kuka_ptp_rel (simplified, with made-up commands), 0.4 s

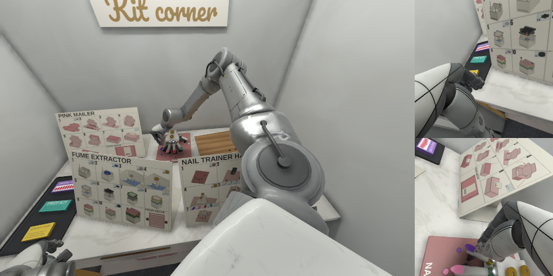R joints 90 67 -135 84 -29 2 147, 688 -376 90, 0 0 -100, 96 27 0, 0, tips 17 44 134, 18 57 136, 7 47 74, -11 44 66. L joints 13 9 -34 139 -9 -114 34, 469 134 133, 0 0 -100, -100 0 0, 104, tips 9 10 133, 25 -112 135, 6 -113 135, -11 -113 131. Torso joints 792. Base. Head -53 41. Camera 106 -69 659, 45 -60 -66, -80 -61 0

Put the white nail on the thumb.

R: PTP_REL {A1 2.55, A2 5.04, A3 1.03, A4 0.85, A5 -26.26, A6 3.91, A7 26.08}
R: GRIP(6.1)
R: SET_thumb({thumb_x -2.9, thumb_y -18.0, thumb_z 1.1})
R: SET_index({index_x -1.3, index_y 18.8, index_z 2.8})
R: SET_middle({middle_x 0.0, middle_y 0.0, middle_z 5.1})
R: SET_ring({ring_x 0.0, ring_y -1.0, ring_z 4.1})
L: PTP_REL {A1 -0.18, A2 -0.12, A3 -0.02, A4 0.02, A5 -0.21, A6 0.11, A7 -0.16}
